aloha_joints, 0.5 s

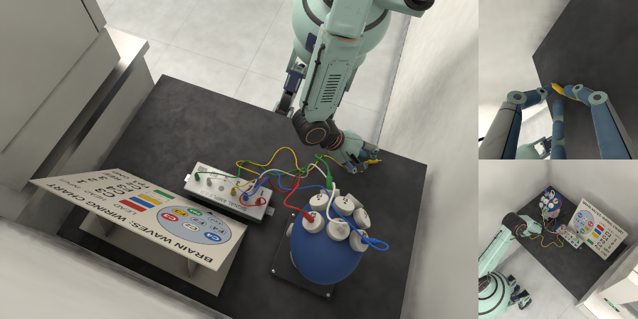R joints -4 53 100 61 57 24, 412 221 37, -25 72 -64, 21 -61 -77, 20, tips 0 -18 147, 15 9 147, -15 9 147. Torso joints 287. Base. Camera 897 37 839, -39 -17 -91, -39 92 -1
[-0.077, 0.918, 1.741, 1.061, 1.001, 0.422, 0.14, 0.000, -0.018, 0.147, 0.015, 0.009, 0.147, -0.015, 0.009, 0.147, 0.287, 0.000, 0.000, 0.000]

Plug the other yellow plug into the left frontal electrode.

[-0.095, 0.968, 1.728, 1.094, 0.975, 0.391, 0.14, 0.000, -0.018, 0.147, 0.015, 0.009, 0.147, -0.016, 0.009, 0.147, 0.287, 0.000, 0.000, 0.000]
